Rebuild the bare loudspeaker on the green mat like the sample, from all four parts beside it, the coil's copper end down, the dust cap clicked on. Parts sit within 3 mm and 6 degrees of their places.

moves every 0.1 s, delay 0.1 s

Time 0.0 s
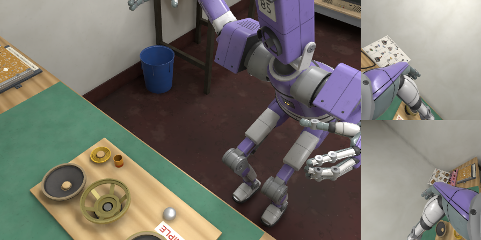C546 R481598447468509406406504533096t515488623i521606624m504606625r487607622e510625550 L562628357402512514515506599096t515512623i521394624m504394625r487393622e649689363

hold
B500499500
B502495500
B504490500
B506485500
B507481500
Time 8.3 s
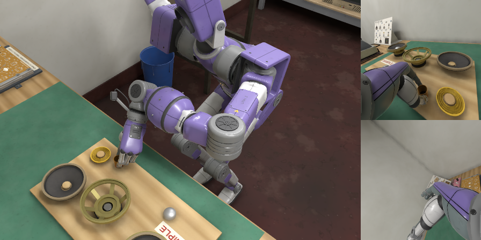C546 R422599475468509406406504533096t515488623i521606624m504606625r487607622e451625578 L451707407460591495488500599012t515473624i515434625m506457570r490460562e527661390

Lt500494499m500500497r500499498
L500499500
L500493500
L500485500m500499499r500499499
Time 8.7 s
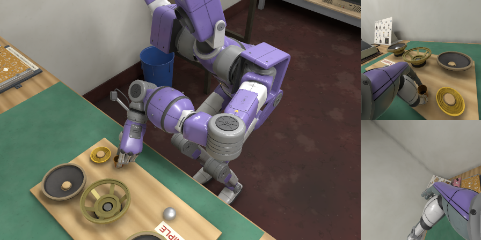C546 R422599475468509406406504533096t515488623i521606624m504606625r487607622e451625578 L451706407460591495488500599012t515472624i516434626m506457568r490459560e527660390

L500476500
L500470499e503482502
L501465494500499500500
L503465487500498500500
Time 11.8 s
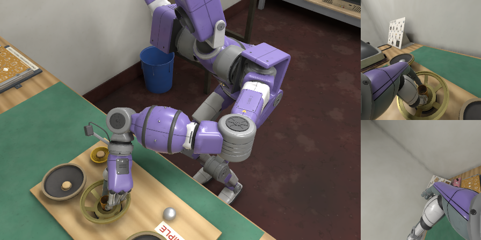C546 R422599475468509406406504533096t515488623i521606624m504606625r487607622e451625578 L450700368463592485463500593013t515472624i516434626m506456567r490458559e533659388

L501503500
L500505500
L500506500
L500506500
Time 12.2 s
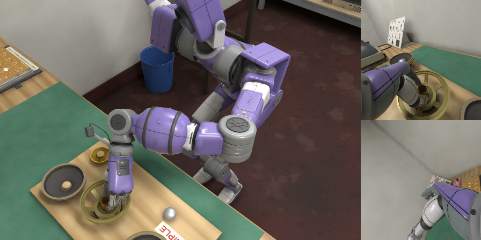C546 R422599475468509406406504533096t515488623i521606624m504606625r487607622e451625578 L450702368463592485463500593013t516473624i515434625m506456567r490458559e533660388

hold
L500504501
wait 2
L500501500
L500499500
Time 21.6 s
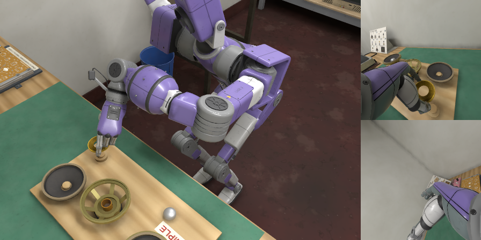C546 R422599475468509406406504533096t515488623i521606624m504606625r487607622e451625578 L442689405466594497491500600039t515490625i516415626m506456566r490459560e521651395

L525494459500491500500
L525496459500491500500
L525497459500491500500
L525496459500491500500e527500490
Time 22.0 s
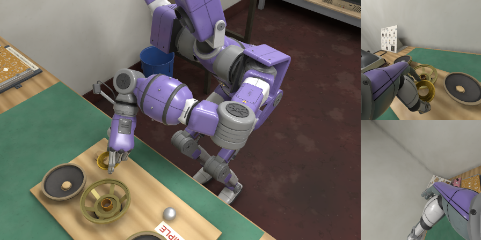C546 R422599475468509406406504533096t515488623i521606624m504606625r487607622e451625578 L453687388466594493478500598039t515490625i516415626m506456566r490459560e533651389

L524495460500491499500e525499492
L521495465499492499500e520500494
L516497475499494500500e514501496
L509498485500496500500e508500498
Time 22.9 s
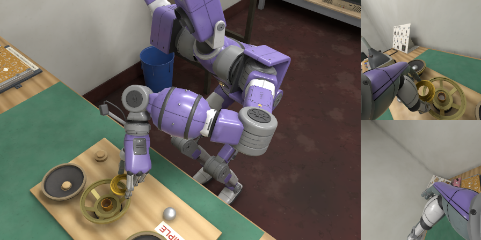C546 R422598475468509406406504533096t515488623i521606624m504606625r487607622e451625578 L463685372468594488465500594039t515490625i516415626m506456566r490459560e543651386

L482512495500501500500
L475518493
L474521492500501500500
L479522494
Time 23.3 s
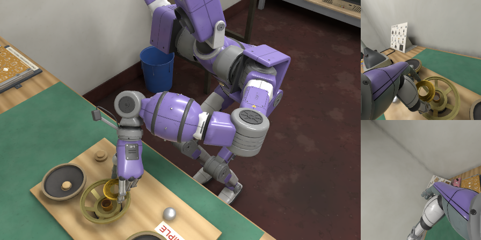C546 R422599475468509406406504533096t515488623i521606624m504606625r487607622e451625578 L455691369468594489466500594039t515490625i516415626m506456566r490459560e535655388

L487520496500501500500
L494518498e498506500
L498516500e501505499
L500510500e502503499
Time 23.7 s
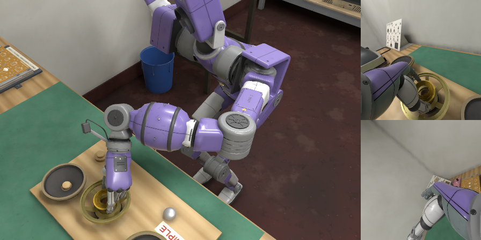C546 R422598475468509406406504533096t515488623i521606624m504606625r487607622e451625578 L450699368468594489467500595039t515490625i516415626m506456566r490459560e532658388

hold
hold
hold
L500501500
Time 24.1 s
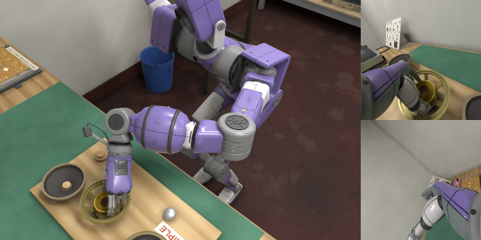C546 R422599475468509406406504533096t515488623i521606624m504606625r487607622e451625578 L450701368468594489468500595039t515490625i516415626m506456566r490459560e532658388

L500502500501499500500
L500504500
L500506501
L500507500
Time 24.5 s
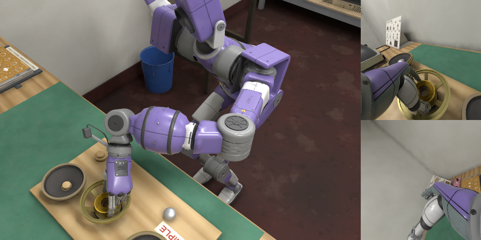C546 R422599475468509406406504533096t515488623i521606624m504606625r487607622e451625578 L450702368468594490467499594039t515490625i516415626m506456566r490459560e532659388

L500506500
L500504500
hold
hold
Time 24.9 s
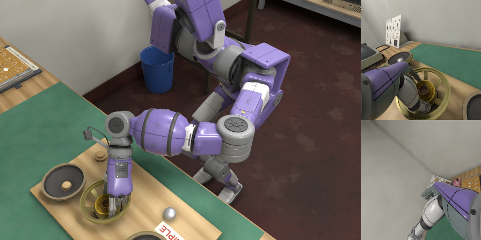C546 R422598475468509406406504533096t515488623i521606624m504606625r487607622e451625578 L450704368468594489467499594039t515490625i516415626m506456566r490459559e532660388

Lt500496500i499504500r500499499
Lt500499500i500501500r500499500
Lt500501500i500499500r500501500
Lt500501500i500499500r500501501
Lt500502500i500498500
Lt500503500i500497500
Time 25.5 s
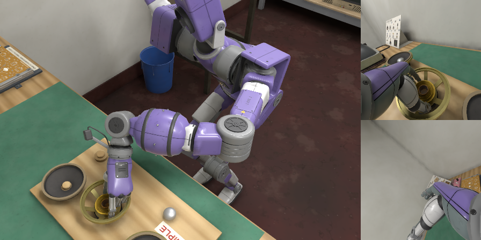C546 R422598475468509406406504533096t515488623i521606624m504606625r487607622e451625578 L450704368468594489467499594041t515492625i516414626m506456566r490459560e532660388

Li500497500
Li500498500
L500499500
L501492500
L501484501i500501500
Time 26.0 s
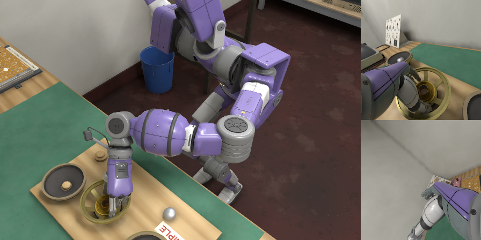C546 R422599475468509406406504533096t515488623i521606624m504606625r487607622e451625578 L450704368468594490467499594045t515493625i516411626m506456566r490459560e532659388

L504473502t500502500m500500501
L506466503500502501500t500505500i500497500m500500504r500500503
L504470503500506504500t500510500i500491500m500500506r500501504e514485498
L500480504500510508500t500514499i499486499m500500506r500500504
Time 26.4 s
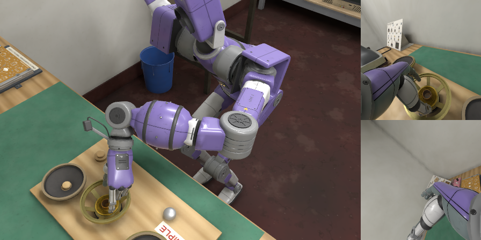C546 R422598475468509406406504533096t515488623i521606624m504606625r487607622e451625578 L452692369466594490469499595049t515497625i516409626m506457569r490459562e535654388

L496490504500513510500t500513498i500487498r500500503
L494497504500515510500i500493498m500500502r500500502
L492500503500516510500
L493501503500515511500
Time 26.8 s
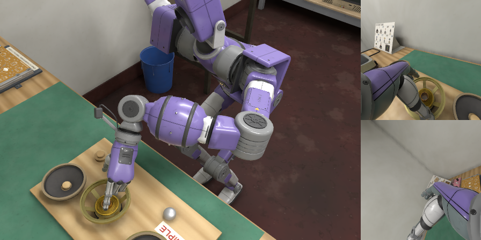C546 R422599475468509406406504533096t515488623i521606624m504606625r487607622e451625578 L449688371451587500491496600070t515512623i516397625m506457574r490460566e544656385

L493500504501515511500
L493501504501515511500
L492500503500515511500
L492501503500515511500
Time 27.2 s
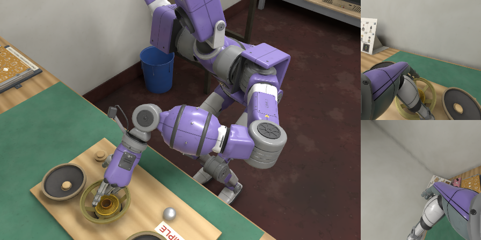C546 R422598475468509406406504533096t515488623i521606624m504606625r487607622e451625578 L446688373441580510511495599070t515512623i516398625m506457574r490460566e552662383

L492501503500515511500e516509498
L493501503500514510500
L495500503500511508500
L497500501501507506500
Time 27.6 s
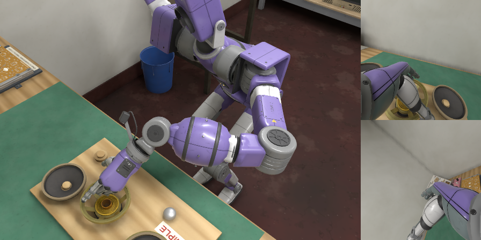C546 R422598475468509406406504533096t515488623i521606624m504606625r487607622e451625578 L442688375433570524533499594070t515512623i516398625m506457574r490460566e558666382

hold
L500500500500501501500
hold
hold
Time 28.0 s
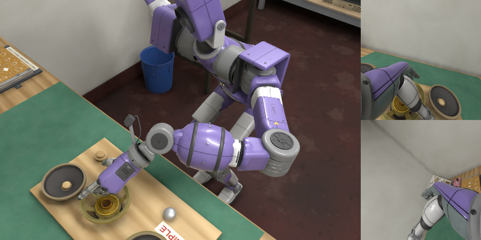C546 R422599475468509406406504533096t515488623i521606624m504606625r487607622e451625578 L442687375432568527536500593070t515512623i516397625m506457574r490460566e559666382

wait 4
Lt500503499i500493497m500499505r500500502
Lt499511495i502484493m498488524r499500513
Lt499518490i504479488m497454540r497475542
Lt501520486i505479487m498423529r497438546
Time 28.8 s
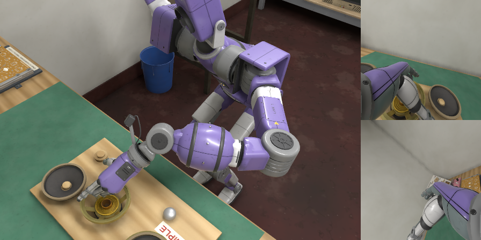C546 R422599475468509406406504533096t515488623i521606624m504606625r487607622e451625578 L442687375432568527536500593094t514523618i517384619m504443601r489458585e559666382

Lt499513489i504486488m500427507r498412520
Lt501506494
Lt500502497
Lr501492495
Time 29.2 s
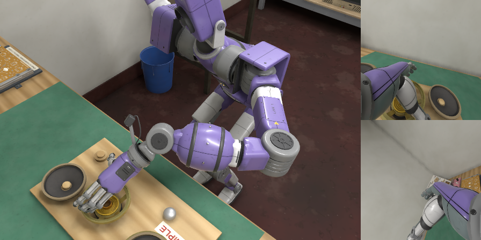C546 R422599475468509406406504533096t515488623i521606624m504606625r487607622e451625578 L442687375432568527536500593096t515536607i521370608m504370609r487371606e559666382

L499500500t500498502i500505504m500503503r500503503
L495501501499500497500t500496504i500507505m500505504r500505504
L491503503498500493500t500495504i500506505m500505504r500505504
L487504506496500490500t500496504m500504504r500503503
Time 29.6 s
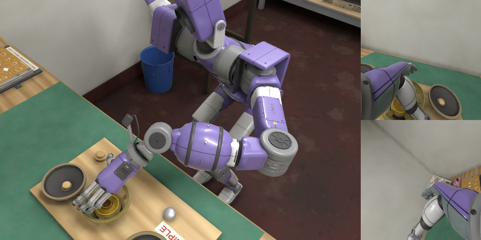C546 R422599475468509406406504533096t515488623i521606624m504606625r487607622e451625578 L439689376436573525536499593096t515532611i521377613m504375613r487375610e555665382

L484505507495500488500m500503502
L482506507494500487500t500499501i500502501m500501500r500501501
L482506507494500487500t500498500i500503501m500502500
L482506507494500487500t500500499i500501500m500499500
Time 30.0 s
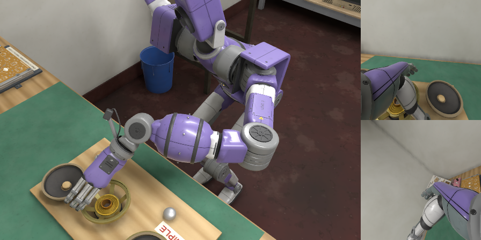C546 R422599475468509406406504533096t515488623i521606624m504606625r487607622e451625578 L432692379451585519536500593096t515530612i521379614m504378614r487377611e542661385

L481506507494499486500t500498501i500501501m500501501
L481506507494499486500t500498502i500501501
L482506507494500487500e465488517
L482506507494500487500t500499501
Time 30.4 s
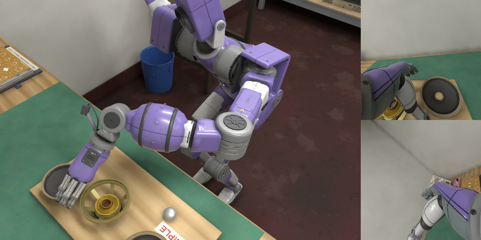C546 R422599475468509406406504533096t515488623i521606624m504606625r487607622e451625578 L426694381467594513536500593096t515527614i521380615m504378615r487377611e527657391

L482507507494500487500t500502499i500498499m500499500
L481507507494500487500
L481507507495500487500
L482508507495500487500i500499499
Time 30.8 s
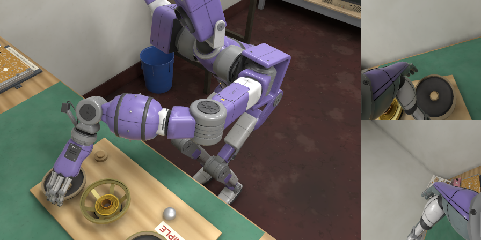C546 R422599475468509406406504533096t515488623i521606624m504606625r487607622e451625578 L419697383486599505536500593096t515529613i521378614m504377615r487377611e511655401

L485510506495500489500
L490513505496500493500
L495515502498500497500
L498516500499500499500
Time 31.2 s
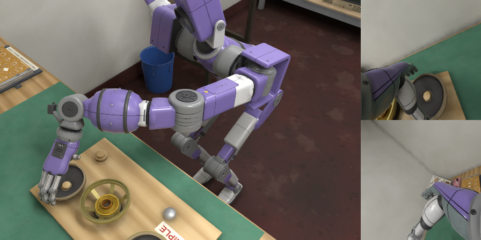C546 R422598475468509406406504533096t515488623i521606624m504606625r487607622e451625578 L415703385498600500536500593096t515529613i521378613m504377615r487377611e501657410

L499515500
L499509501
hold
L500501500
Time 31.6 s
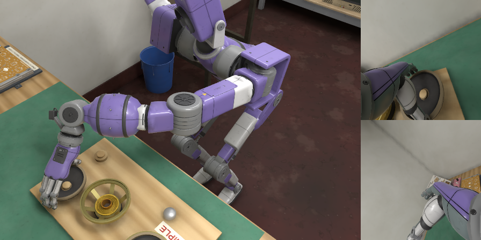C546 R422598475468509406406504533096t515488623i521606624m504606625r487607622e451625578 L415706385498600500536501593096t515529613i521378613m504377615r487377611e501660410

hold
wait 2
Lt500495503i500505504m500506504r500506504
Lt500488507i500510508m500512508r500512508
Lt500489506i500512508m500512508r500512508
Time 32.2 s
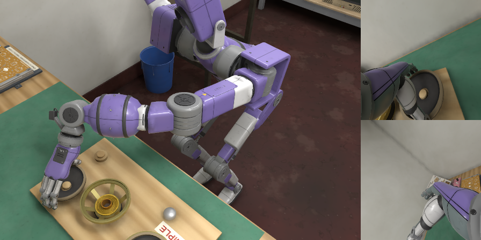C546 R422598475468509406406504533096t515488623i521606624m504606625r487607622e451625578 L415707385498600500536501593096t515527614i521380616m504380617r487380613e501660410

Lt500499500m500506503r500506504
Lt500500499i499503500m500497497
Lt500498500
Lt500494503i500503501m500501500
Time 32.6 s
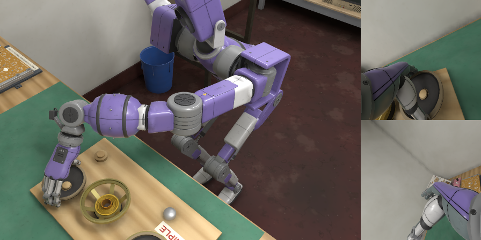C546 R422599475468509406406504533096t515488623i521606624m504606625r487607622e451625578 L415707385498600500536501593096t515525615i521385619m504385620r487389619e501660409

Lt500493503i500504502m500503502r500503502
hold
Lt500497501i500505502
hold
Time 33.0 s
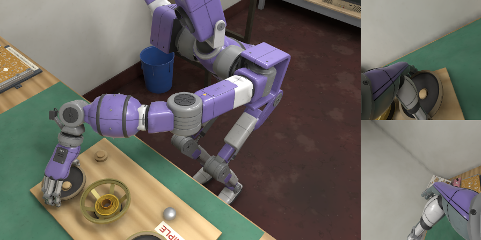C546 R422598475468509406406504533096t515488623i521606624m504606625r487607622e451625578 L415707385498600500536501593096t515520618i521386619m504388622r488391621e501660409

hold
L500495500
L500490500
L500484500t500497502i500505503m500501501r500502500
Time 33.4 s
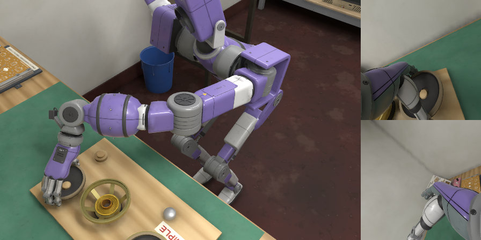C546 R422599475468509406406504533096t515488623i521606624m504606625r487607622e451625578 L415705385498600500536501593096t515520618i521387620m504388622r488391621e501659410

L500480500
L502471499500499500500e499482505
L508465498500497500500
L523470493500492500500
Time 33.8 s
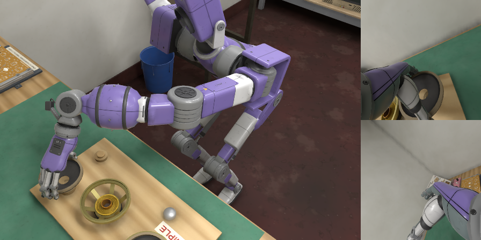C546 R422599475468509406406504533096t515488623i521606624m504606625r487607622e451625578 L417692385497600500533501594096t515519619i522387621m504389623r488393621e502652411

L538483487500487499500
L547494483500484499500
L550499483500483500500
L550501483500483500500e534495476
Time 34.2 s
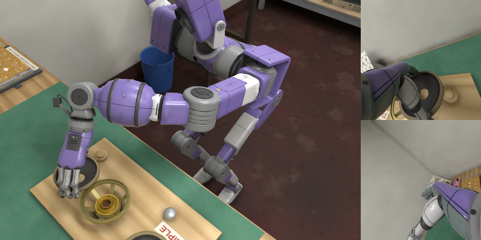C546 R422599475468509406406504533096t515488623i521606624m504606625r487607622e451625578 L434689379497600499514501599096t515519619i522387621m504389623r488393621e514649400

L550501483500482499500e534495480
L549502483501482499500e531497483
L548502484501483499500e531497485
L539502487501487499500
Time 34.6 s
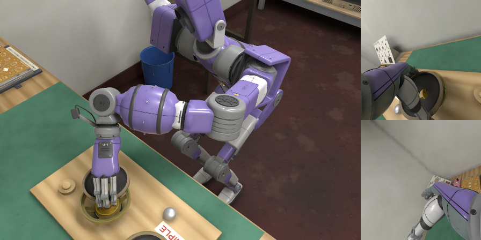C546 R422599475468509406406504533096t515488623i521606624m504606625r487607622e451625578 L455689372498600499489501599096t515519619i522387621m504389623r488393621e528647393

L528501491500490499500
L514501495
hold
hold
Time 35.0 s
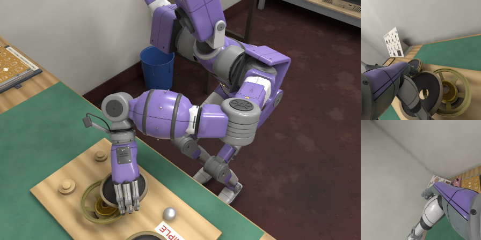C546 R422598475468509406406504533096t515488623i521606624m504606625r487607622e451625578 L462689369498600498480501598096t515519619i522388621m504389623r488393621e533647390

hold
L489502498
L477503496
L469505495
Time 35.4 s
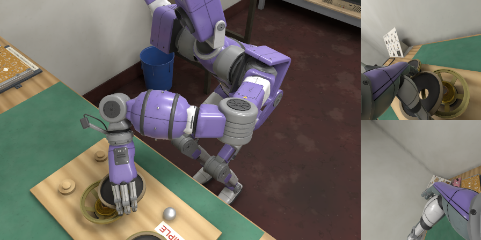C546 R422599475468509406406504533096t515488623i521606624m504606625r487607622e451625578 L456690368499600499480501598096t515519619i522388621m504389623r488393621e529648392

L470507495
L480509496500500500500t499496501i499507503m500503501r500503500
L491512498
L497512499
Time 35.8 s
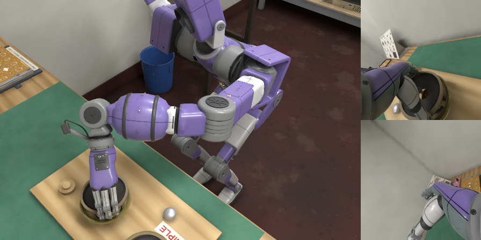C546 R422599475468509406406504533096t515488623i521606624m504606625r487607622e451625578 L449694367499600499480501598096t515518619i521388621m504391623r487395621e520651396

L499510500t500498501i500505502
Lt500499500i500501500m500499500r500500501
Lt500501500i500499500m500499500r500499500
Lt500502499i500498499m500498499r500498500
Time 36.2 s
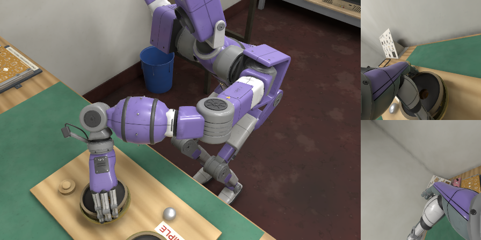C546 R422598475468509406406504533096t515488623i521606624m504606625r487607622e451625578 L448696367499600498480501598096t515518619i521387621m504391623r487395621e520652396

Lt500502499i500498499m500497499r500497500
Lt499502498i500498498m500496498r500497499
Lt500505497i500490494m500493495r500493497
Lt500506497i500494495m500492495r500489493
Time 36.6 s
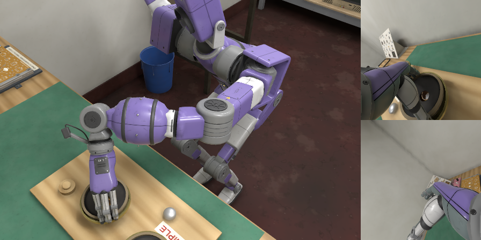C546 R422599475468509406406504533096t515488623i521606624m504606625r487607622e451625578 L448696367499600499480501598096t515522617i521386621m504386620r487390620e520652396

Lt498504497i500494495r500490493
L500500500t500500499m500498499
Li500498498
Lr500499500
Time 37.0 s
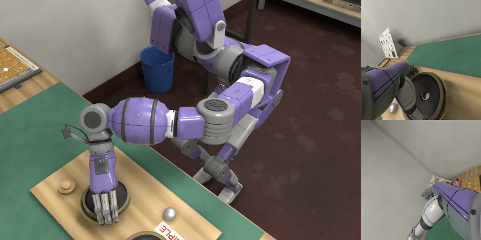C546 R422598475468509406406504533096t515488623i521606624m504606625r487607622e451625578 L448696367499600499480501598096t515525615i521381616m504381617r487380614e520652396

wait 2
L501500502t500501500
L502500503t500499502i500503502m500502502r500503502
L502500502500500501500t500492505i500509505m500508505r500506504
Lt500493505i500502501m500500499
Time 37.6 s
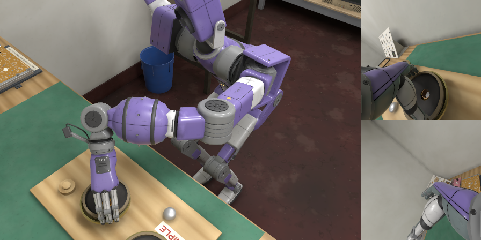C546 R422598475468509406406504533096t515488623i521606624m504606625r487607622e451625578 L449697368498600499480501598096t515523617i521384618m504383619r487383616e521652395

Lt500496501i500501500m500500499r500505503
Lm500499499
L499501499t500500499i500503501
L498500498
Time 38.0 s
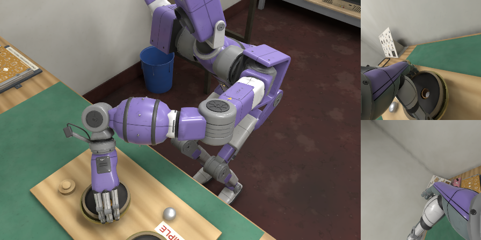C546 R422599475468509406406504533096t515488623i521606624m504606625r487607622e451625578 L449697368498600499480501598096t515520618i521385618m504384619r487388619e521652395

L497500498t500499500
L498500498t500498501
hold
L502500499
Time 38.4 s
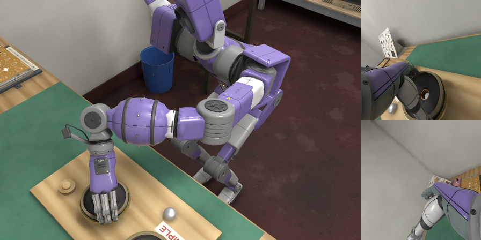C546 R422599475468509406406504533096t515488623i521606624m504606625r487607622e451625578 L448697367498600499480501598096t515520618i521385618m504384619r487388619e520652395

L503500500
L502500501i499502501
L500500503
L499500503t500499500r500501501
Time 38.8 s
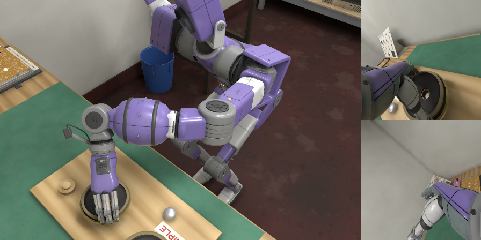C546 R422599475468509406406504533096t515488623i521606624m504606625r487607622e451625578 L449697367498600499480501598096t515520618i521385618m504384619r487388619e520652395

L498500501e498497502
L498500499e498497502
Lm500501501
L501501499t499500500i500502501
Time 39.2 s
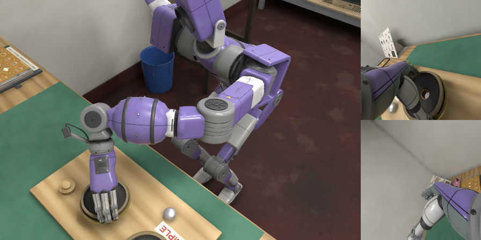C546 R422599475468509406406504533096t515488623i521606624m504606625r487607622e451625578 L448697367498600499480501598096t515520618i521386618m504384619r487389620e520651396

L501500499t499500500i500501500m500500499
Lt500501500i500499500m500499499r500499500
Lt501501499i500498498m500497498r500498499
Lt501502499i500498498r500498498
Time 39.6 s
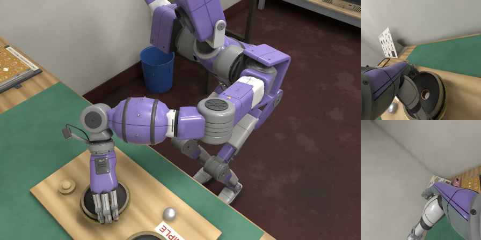C546 R422599475468509406406504533096t515488623i521606624m504606625r487607622e451625578 L448697367498600499480501598096t515521618i521385618m504383618r487388619e520651396

Lt499503498r500497498
Lt498503499i500498500m500499500r500493495
Lt500503499i500498500m500499500
Lt501502499
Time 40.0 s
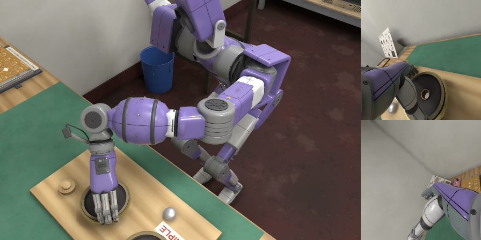C546 R422599475468509406406504533096t515488623i521606624m504606625r487607622e451625578 L448697367498600499480501598096t515525616i521382617m504381618r487381614e520651396

hold
Li500499500
L500499500
L501492500
L503484501
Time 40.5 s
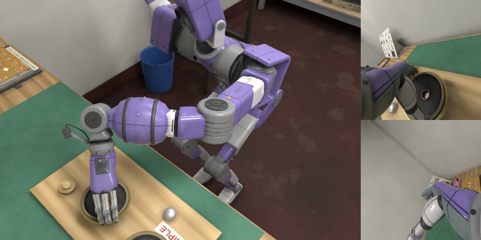C546 R422599475468509406406504533096t515488623i521606624m504606625r487607622e451625578 L449694367498600499480501598096t515525615i521381616m504381618r487380614e520651396

L511476502499498501500
L521474503498497503500t500498501i500505503m500503502r500503502
L534483504497495508500t500492505i500511506m500508505r500509506e540489484
L544497505495492512500t500488507i500512507m500512507r500512507
